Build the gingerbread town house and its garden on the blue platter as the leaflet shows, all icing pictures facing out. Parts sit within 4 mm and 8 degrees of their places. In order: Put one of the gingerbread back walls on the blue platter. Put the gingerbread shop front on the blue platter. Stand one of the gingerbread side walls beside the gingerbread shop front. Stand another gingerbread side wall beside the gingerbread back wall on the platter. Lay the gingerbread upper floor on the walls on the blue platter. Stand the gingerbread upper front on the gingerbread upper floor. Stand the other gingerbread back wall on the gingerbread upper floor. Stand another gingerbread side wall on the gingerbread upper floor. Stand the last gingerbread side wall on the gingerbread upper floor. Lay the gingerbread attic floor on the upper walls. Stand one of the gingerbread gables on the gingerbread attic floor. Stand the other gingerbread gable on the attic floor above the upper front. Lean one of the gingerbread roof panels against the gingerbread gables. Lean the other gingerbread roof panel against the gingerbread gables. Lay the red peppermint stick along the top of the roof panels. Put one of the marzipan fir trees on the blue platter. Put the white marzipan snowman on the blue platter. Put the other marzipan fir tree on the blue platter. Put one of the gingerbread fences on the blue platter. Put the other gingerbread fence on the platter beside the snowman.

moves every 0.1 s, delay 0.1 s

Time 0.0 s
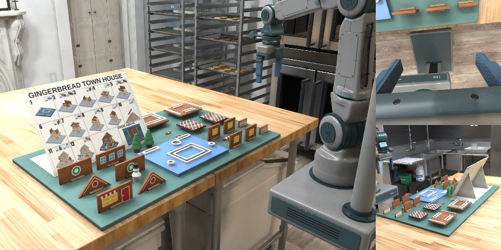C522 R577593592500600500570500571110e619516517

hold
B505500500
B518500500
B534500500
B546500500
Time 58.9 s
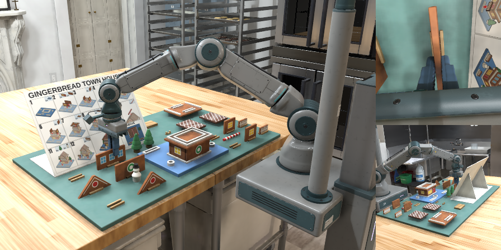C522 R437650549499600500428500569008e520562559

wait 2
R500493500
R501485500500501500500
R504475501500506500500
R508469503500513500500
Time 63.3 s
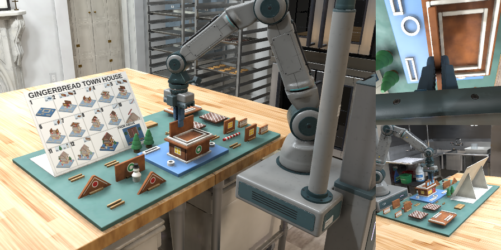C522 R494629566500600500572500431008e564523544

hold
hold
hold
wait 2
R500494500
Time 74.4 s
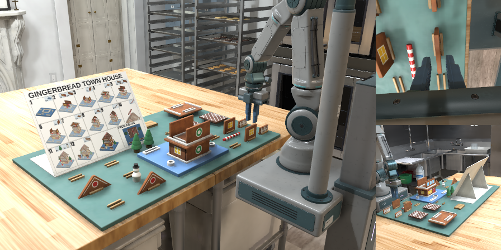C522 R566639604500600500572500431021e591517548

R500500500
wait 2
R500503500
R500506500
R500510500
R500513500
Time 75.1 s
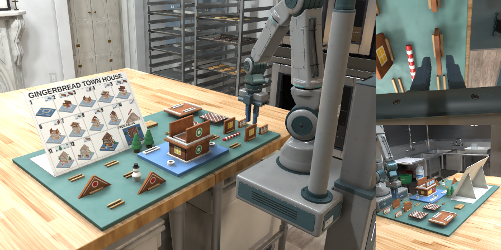C522 R566642604500600500572500431021e588518550

R500517500
R500518500
R500515500500501500500
R500511500e487503506
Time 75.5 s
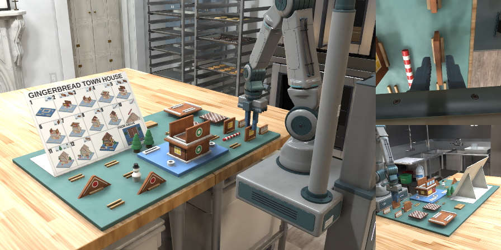C522 R566649604500600500572500431021e582519554

Re492502502
R500502500
hold
hold
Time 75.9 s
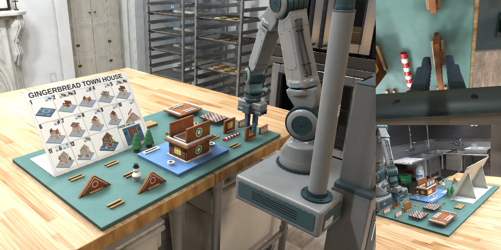C522 R566650604500600500572500431021e580520555

R500500500500500500487
hold
hold
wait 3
R500493500
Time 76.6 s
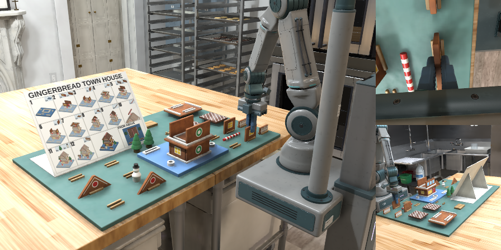C522 R566650604500600500572500431008e580520555

R499484499500499500500
R492468495500493500500
R483456490500486500500
R471452482500475500500
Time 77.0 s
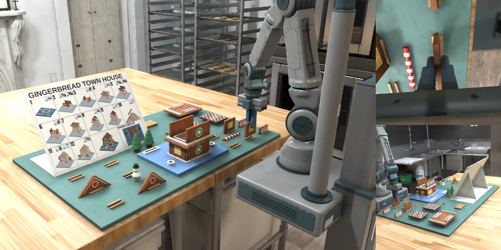C522 R563640603500600500577500436008e592517547

R460456476500465500500
R451464471500458500500
R447472468499455500500
R446476467499454500500
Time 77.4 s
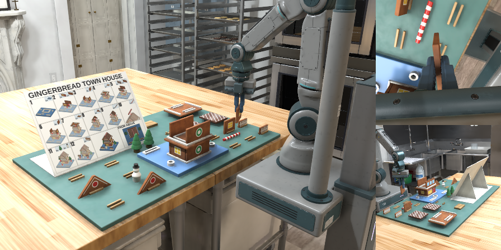C522 R543622590500600500600500492008e600516542

R447478467499454500500
R448478467500455500500
R451480470500458500500
R461486476499467500500
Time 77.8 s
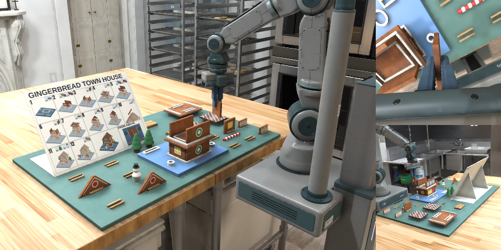C522 R524613578500600501587499549008e593517541

R473493483499477500500
R486500491499487500500
R496505497
R499505500
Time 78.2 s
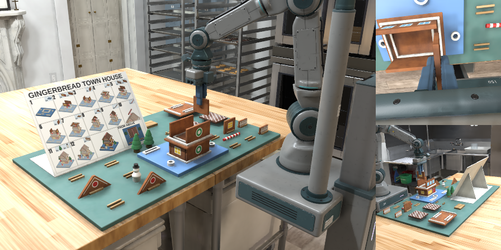C522 R514611572501600500569499573008e587517541

R500503501500500501500
hold
hold
hold
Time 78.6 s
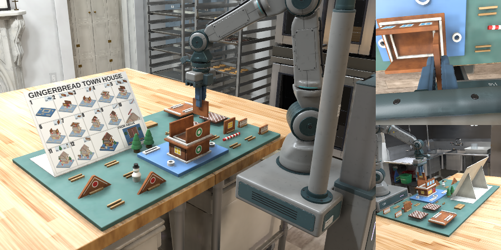C522 R514612572500600500569500573008e587517541

R500503500
R500506500
R501506500
R501506500
